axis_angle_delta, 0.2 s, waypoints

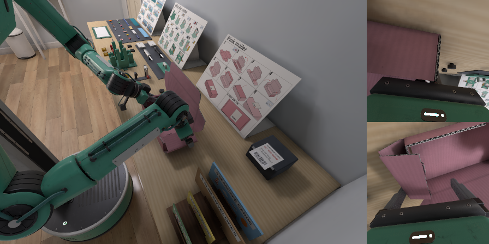R 585 -240 63, 31 25 -91, -13 97 22, 110. L 536 8 31, 75 10 -66, -13 99 1, 9. Base. Camera 421 -621 569, 26 63 -74, 94 -32 5

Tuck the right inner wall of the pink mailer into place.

right position: -0.3 1.0 1.5; rotation: 0.82 -0.53 -0.23 12.9
left position: 0.2 0.1 -1.1; rotation: -0.10 0.27 -0.96 0.5; gripper: 0.0
base: 0.0 0.0 0.0
